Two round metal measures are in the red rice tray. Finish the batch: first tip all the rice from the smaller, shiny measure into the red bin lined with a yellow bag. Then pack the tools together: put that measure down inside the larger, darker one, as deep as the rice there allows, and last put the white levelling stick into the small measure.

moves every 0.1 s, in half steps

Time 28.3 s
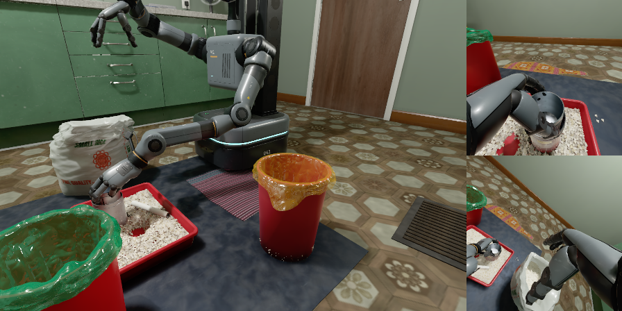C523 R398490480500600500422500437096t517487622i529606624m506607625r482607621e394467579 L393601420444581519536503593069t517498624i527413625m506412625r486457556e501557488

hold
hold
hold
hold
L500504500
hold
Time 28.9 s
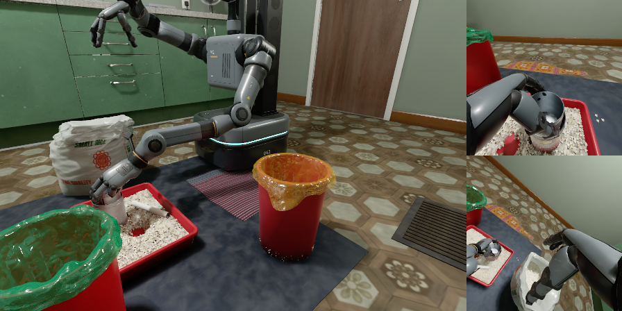C523 R398490480500600500422500437096t517487622i529606624m506607625r482607621e394467579 L393601421444581519536503593069t517498624i527413625m506412625r486457556e501557488

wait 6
Lt502477500i499512500m500512498
Lt500493501i500503500m500504500
Lt500501500i500499500m500499500
Lt500501500i500499500m500499500
Lt500501500i500498500m500498500
Lt500502500i500498500m500498500
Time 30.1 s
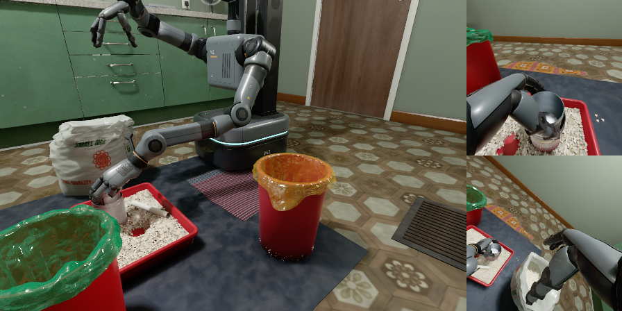C523 R398490480500600500422500437096t517487622i529606624m506607625r482607621e394467579 L393601421444581519536503593074t517501624i527411625m506410625r486457556e501557488

Lt500506499i501492500m500492500r500501502
Lt500509498i501490500m500490500r500502506
Lt500507499r500503506
Lr500502506
Lm500499500r500501505
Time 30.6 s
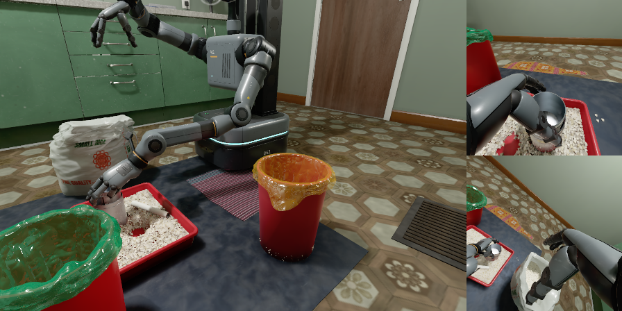C523 R398490480500600500422500437096t517487622i529606624m506607625r482607621e394467579 L393601421444581519536503593093t517510623i528400625m506400625r487460563e501557488

L500494500r500500504
L500480500e512500492
L504462499
L507450502499500496500t500499501
L512446509497500491500t500497501
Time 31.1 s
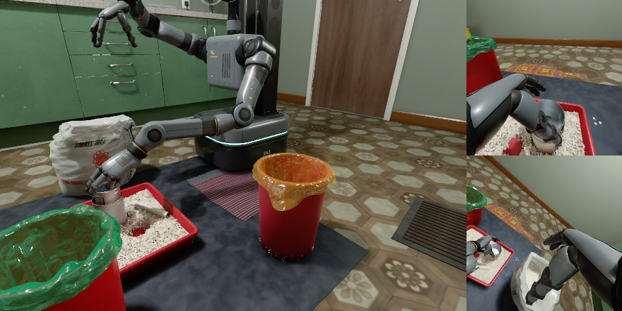C523 R398490480500600500422500437096t517487622i529606624m506607625r482607621e394467579 L395592421445582518536503593093t517510623i528400625m506400625r487460566e503557487

L517450517492502484500
L523464528488504479500
L525480535486504473500t500499500i500503500m500503500
L526500537485504469500t500494500i499509500m500508500
L528520537485504469500t500489500i499512500m500511500
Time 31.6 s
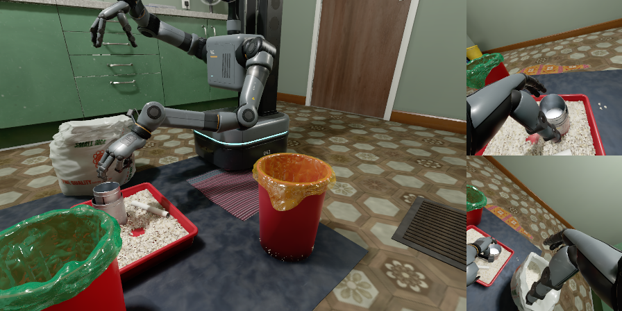C523 R398490480500600500422500437096t517487622i529606624m506607625r482607621e394467579 L402586429466594509539506592081t517503624i528406625m506405625r487460566e507559487

L529540539485506469500t500489500i499511500m500511500
L527554539485506469500t500491500i499511500m500512500
L526566537487504471500t500490500i500504500m500506500
L522566532489504474500i500504500m500505500
L518554526491502480500t500499500e508504505
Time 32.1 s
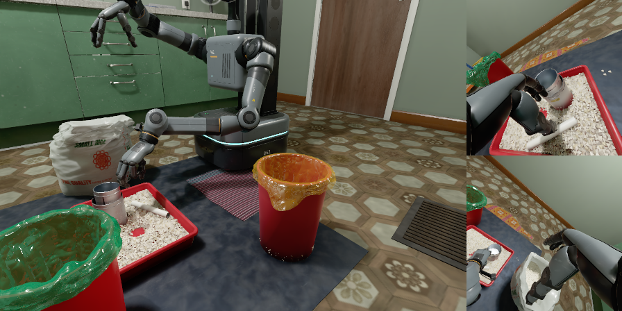C523 R398490480500600500422500437096t517487622i529606624m506607625r482607621e394467579 L409599437489599498544506590056t517489624i527417625m506417625r487460566e510561491

L512536517493502488500t500489499i499509499m500508498r500500498e505502502
L505518507t500498500i500502500m500502500r500500501
L501508502499500498500t500491499i500504500m500505499r500500499
Lt500503500i500497500m500498501r500500501
hold
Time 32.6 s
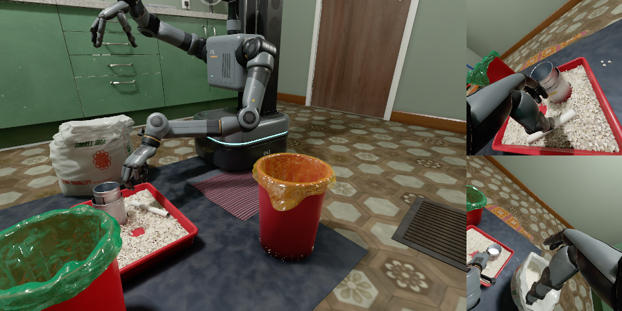C523 R398490480500600500422500437096t517487622i529606624m506607625r482607621e394467579 L411603440495600495544507589045t517483624i526422625m506422624r487460566e511562492

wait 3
L497500499
hold
L500502500
hold
hold
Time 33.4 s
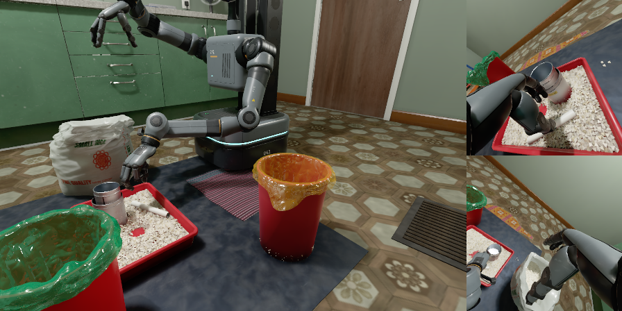C523 R398490480500600500422500437096t517487622i529606624m506607625r482607621e394467579 L411603440495600495544507589049t517486624i527420624m506420625r487460566e511562492

hold
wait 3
L500514500t500497500i500503500m500503500
L499530498501500497500t500494499i500502500m500503499
L501552497503500497500t500498500m500502500
L501566497503498497500t500497500i500501500m500502500
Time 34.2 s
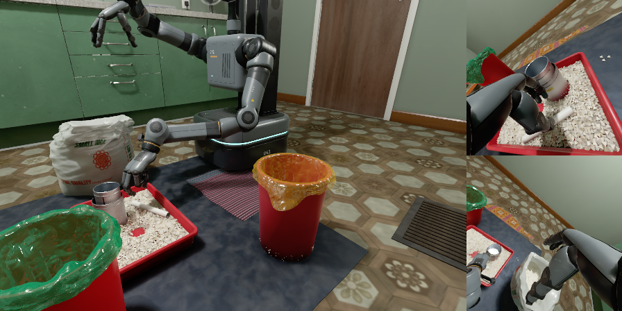C523 R398490480500600500422500437096t517487622i529606624m506607625r482607621e394467579 L411611439496600497544505589044t517483623i526422624m506423624r487460566e510562492

L504570499503498497500t500493500i500504500m500504500r500500498
L503564497503498497500t500499500i500501500m500501500r500500501
L501552497t500501500i500501500r500500501
L500540500t500504500r500500501
L500528500
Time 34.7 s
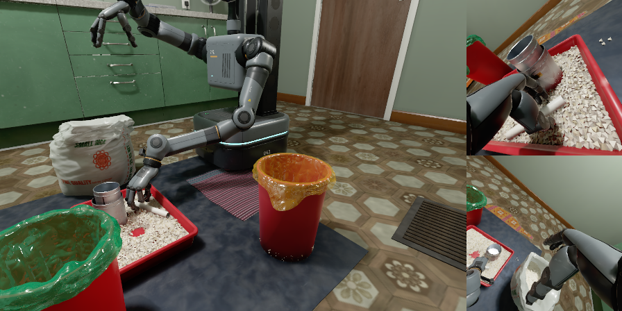C523 R398490480500600500422500437096t517487622i529606624m506607625r482607621e394467579 L412625439499600498543502590041t517482624i526424624m506424625r487460567e506562494

L500518500
L500510500
hold
hold
Lt500497500i500502500m500503500
Lt500495500i500504500m500505500
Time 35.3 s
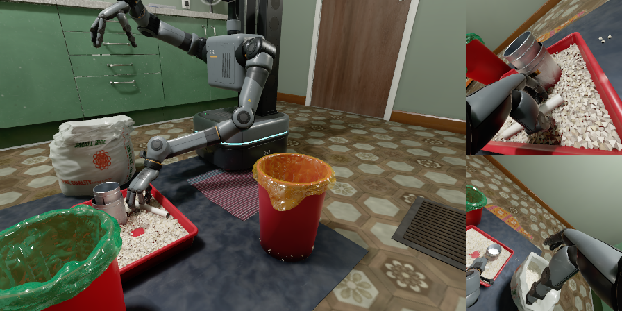C523 R398490480500600500422500437096t517487622i529606624m506607625r482607621e394467579 L412626439498600498543502590040t517481623i526425624m506425625r487460567e506562494

Lt500495500i500504500
Lt500496500i500504500m500505500
Lt500496500i500504500m500505500
Lt500496500i500504500m500505500
Lt500496500i500504500m500505500
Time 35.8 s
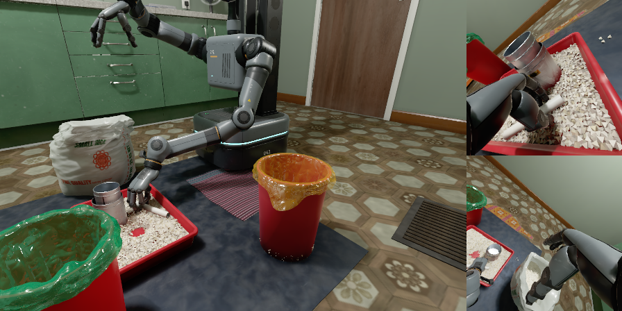C523 R398490480500600500422500437096t517487622i529606624m506607625r482607621e394467579 L412626439498600498543502590027t517475624i526431624m506433625r487460567e506562494

Lt500496500i500504500m500505500
Lt500496500i500504500m500505500
Lt500496500i500504500m500505500
Lt500501500i500504500m500506500
Li500505500m500501499
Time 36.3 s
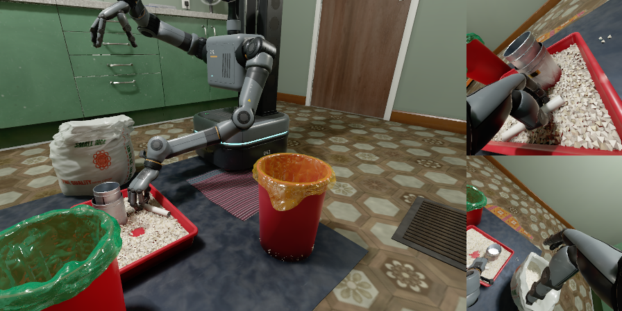C523 R398490480500600500422500437096t517487622i529606624m506607625r482607621e394467579 L412626439498600498543502590019t517473624i525437625m506438626r487460567e506562494

Li500505500
Li500505500
Lt500498500i500501500m500501500
Lt501491498i500503499m500504499r500500499
Lt501483496i499507497m500508497r500500497
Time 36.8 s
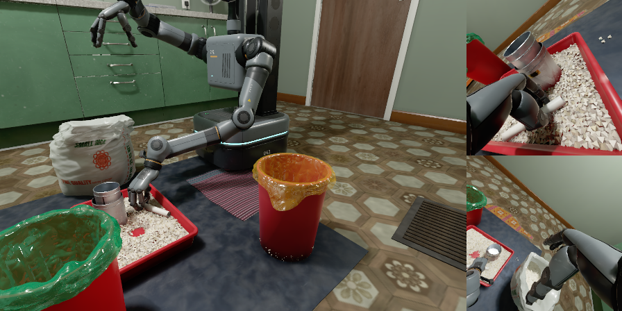C523 R398490480500600500422500437096t517487622i529606624m506607625r482607621e394467579 L412626439498600498543502590018t517473624i525439625m506438625r487460566e506562494

Lt502478493i499510496m500510496
Lr500500497
Lt502480494r500500497
Lr500500497
Lr500500497
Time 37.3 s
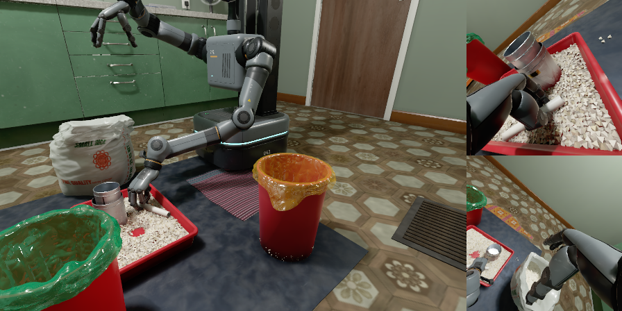C523 R398490480500600500422500437096t517487622i529606624m506607625r482607621e394467579 L412626439498600498543502590015t516471623i525439624m506439624r487460561e506562494

hold
Li499510497m500510496r500500497
hold
hold
Lr500499499
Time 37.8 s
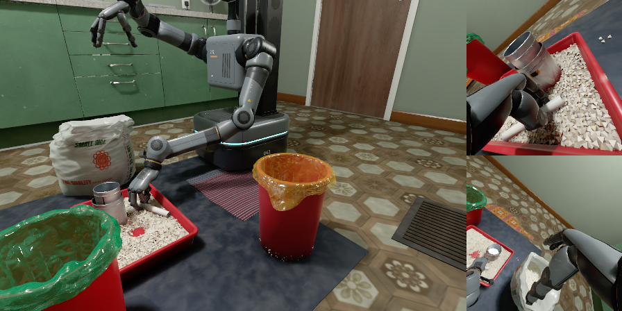C523 R398490480500600500422500437096t517487622i529606624m506607625r482607621e394467579 L412626439498600498543502590015t516471623i525439625m506439624r487460558e506562494

hold
L500496500
L500484500i499511496r500499499
L499464498501500502500
L497444499501500504500e517498488
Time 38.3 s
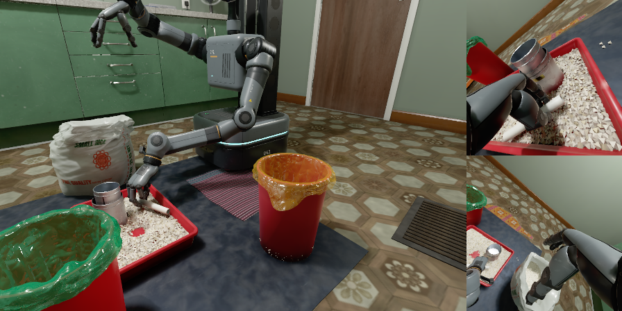C523 R398490480500600500422500437096t517487622i529606624m506607625r482607621e394467579 L412620439497600499543503590015t516471623i525440625m506439624r487458557e507562494

L495430498505498509500e521498486
L494422496508496516500
L493422492511496526500
L490426491513496531500
L488432491514496533500
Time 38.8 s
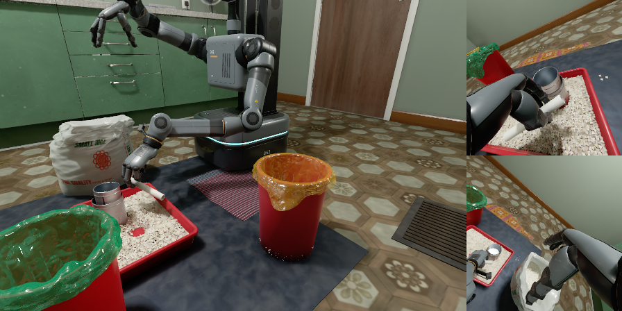C523 R398490480500600500422500437096t517487622i529606624m506607625r482607621e394467579 L410601438479598506540504592015t516471623i525440625m506439624r487458557e513562492

L486434490514494533500
L485438488516494533500
L481440488514496533500
L478442485515494535500
L472446482515494535500
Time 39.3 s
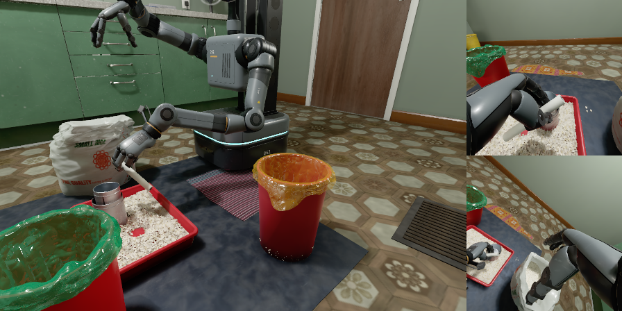C523 R398490480500600500422500437096t517487622i529606624m506607625r482607621e394467579 L404583435449584516534503594015t516471623i525440625m506439624r487458557e515563493

L467450480514494533500
L463452479514494533500e483494495
L460456478515494535500
L457458475515494535500
L454460474514494533500
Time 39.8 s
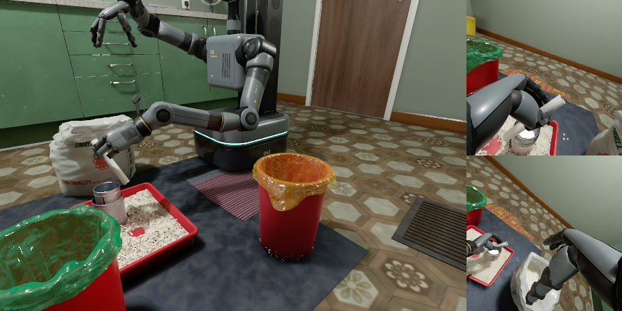C523 R398490480500600500422500437096t517487622i529606624m506607625r482607621e394467579 L392567428422558523528501596015t516471623i525440625m506439624r487458557e509562493

L454464474511496532500
L463474479509496526500
L474482486507496519500
L485490493503498509500
L492498496501498504500
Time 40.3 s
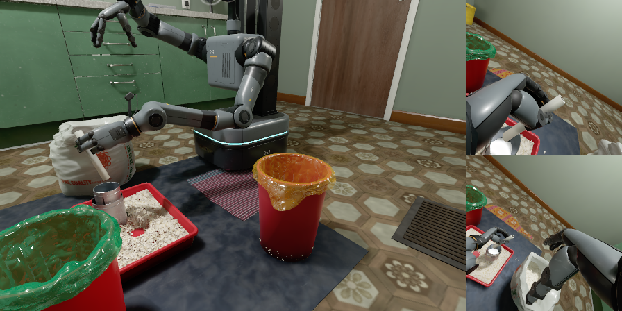C523 R398490480500600500422500437096t517487622i529606624m506607625r482607621e394467579 L384561424412542524526499597015t516471623i525440625m506439624r487458557e502559492

hold
L500504500
hold
hold
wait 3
L500514500
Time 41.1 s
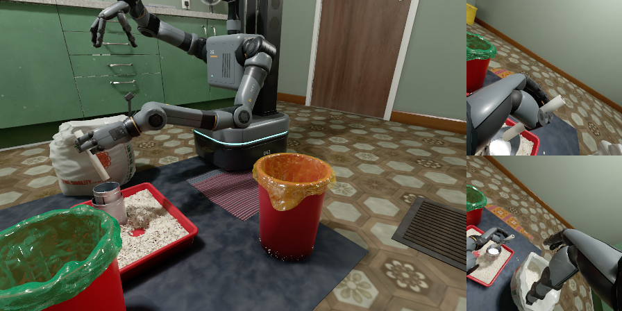C523 R398490480500600500422500437096t517487622i529606624m506607625r482607621e394467579 L384561424412542523525499597015t516471623i525440625m506439624r487458557e502559492

L502526499
L504544499
L504558499
L506570498
L508572497
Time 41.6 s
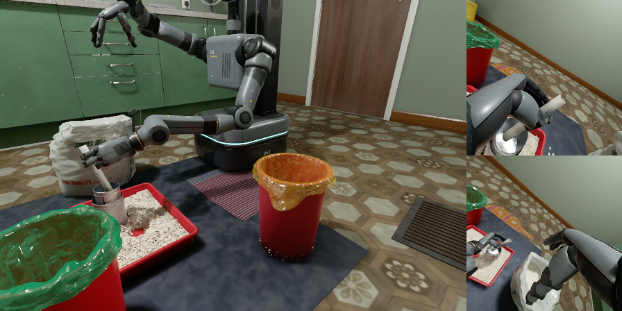C523 R398490480500600500422500437096t517487622i529606624m506607625r482607621e394467579 L385575424412542524526499597015t516471623i525440625m506439624r487458557e503560493

L508568497
L506562498
L504550499
L502538499
L502524499
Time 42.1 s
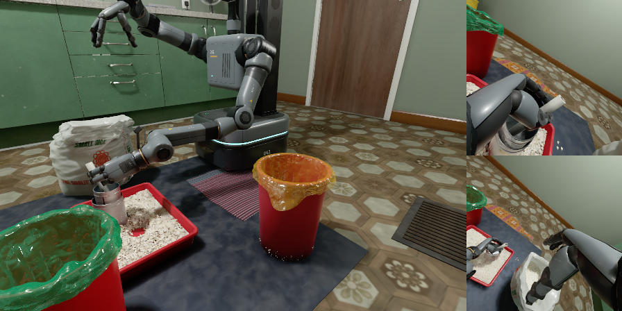C523 R398490480500600500422500437096t517487622i529606624m506607625r482607621e394467579 L387588424412542524525499597015t516471623i525440625m506439624r487458557e503560493

L500514500
L500510500
hold
L499504498
hold
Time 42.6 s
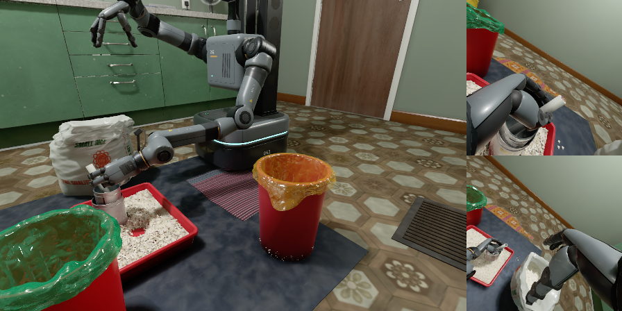C523 R398490480500600500422500437096t517487622i529606624m506607625r482607621e394467579 L387589424412542523525499597015t516471623i525440625m506439624r487458557e503560493

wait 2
Lt502481495i499509497m500508497r500499500
Lt502491498i500501499m500501499r500500503
Lt501504500i501490500m500490500r500501505
Lt500511500i501485500m500487500r500503508
Lt500513500i501486500m500486500r500502507
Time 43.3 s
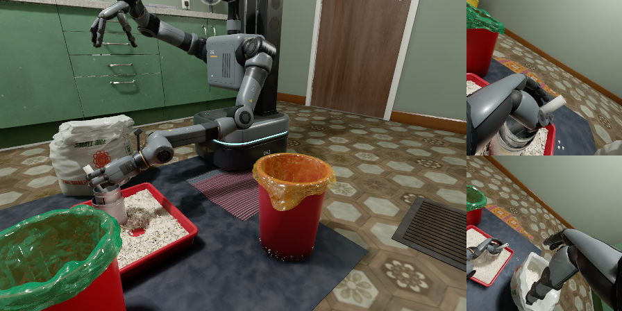C523 R398490480500600500422500437096t517487622i529606624m506607625r482607621e394467579 L387589424412542523525499597031t517477623i526429625m506429624r487460563e503560493

Lt500509500m500492500
Li500497500
Lr500499501
L502500499i500501500
L508492497
L517482494
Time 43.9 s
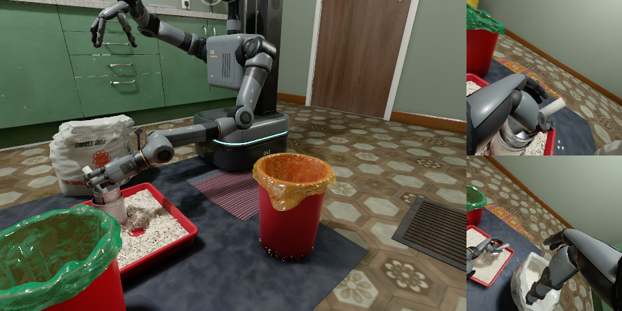C523 R398490480500600500422500437096t517487622i529606624m506607625r482607621e394467579 L387588424412542523525499597043t517483623i526424625m506424624r487459567e504560493

L529470492
L536458489t500505500i500495500m500495500
L540444488t500508500i501491500m500491500
L540432488m500492500
L536420489e539498479
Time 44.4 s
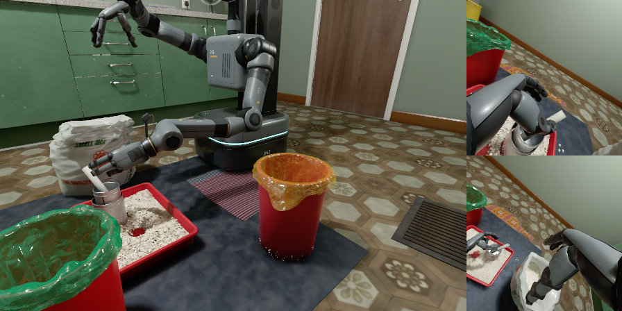C523 R398490480500600500422500437096t517487622i529606624m506607625r482607621e394467579 L396576421412542523525499597054t517488623i527418625m506418624r487459567e513562492

L531412491
L529414492
L524424491
L517446494
L509468497
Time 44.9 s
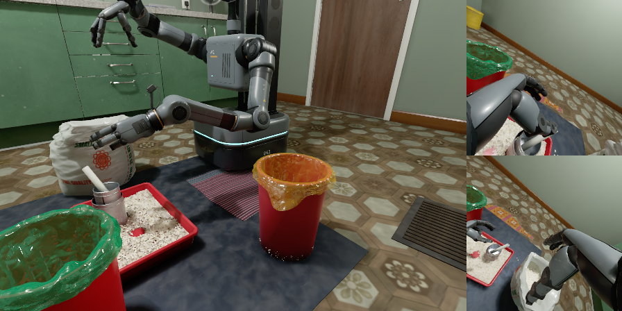C523 R398490480500600500422500437096t517487622i529606624m506607625r482607621e394467579 L405553419412542523525499597059t517491623i527415625m506415624r487459567e519561487

L503486497
hold
hold
L500504500
hold
